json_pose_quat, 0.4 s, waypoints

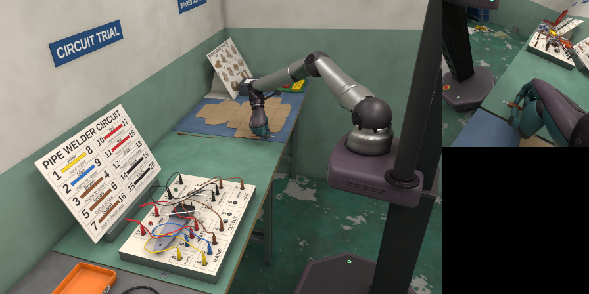R 509 -220 811, -31 -6 -95, -20 98 0, 0, tips 18 35 106, 19 56 108, 6 44 65, -10 41 58, -21 41 53. Base. Camera -59 1083 1591, 46 -73 -50, -86 -50 -7
{"arm": {"position": [0.509, -0.220, 0.811], "rotation": [0.158, 0.099, -0.982, 0.015], "gripper": 0.000, "thumb": [0.018, 0.035, 0.106], "index": [0.019, 0.056, 0.108], "middle": [0.006, 0.044, 0.065], "ring": [-0.010, 0.041, 0.058], "little": [-0.021, 0.041, 0.053]}, "base": [0.000, 0.000, 0.000]}

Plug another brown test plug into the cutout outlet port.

{"arm": {"position": [0.493, -0.223, 0.901], "rotation": [0.018, 0.110, -0.994, -0.004], "thumb": [0.018, 0.037, 0.104], "index": [0.019, 0.054, 0.107], "middle": [0.006, 0.044, 0.066], "ring": [-0.011, 0.041, 0.058], "little": [-0.021, 0.040, 0.053]}}
